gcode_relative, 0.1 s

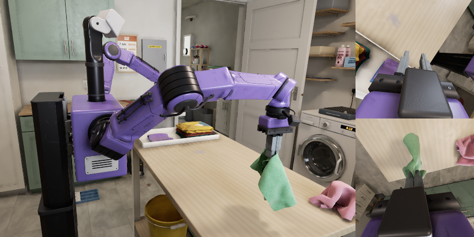R 545 -401 1068, 1 0 -100, 100 -5 1, 5. L 456 302 1046, 7 -54 -84, -86 -46 23, 31. Base. Camera -8 -959 1357, 37 90 -24, 93 -37 2

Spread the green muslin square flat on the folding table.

T1 G91 G1 X-4.2 Y12.0 Z14.2 A0.0 B0.0 C-0.8 S0.0
T2 G91 G1 X1.1 Y-13.0 Z2.6 A-2.5 B-1.8 C-2.2 S30.8
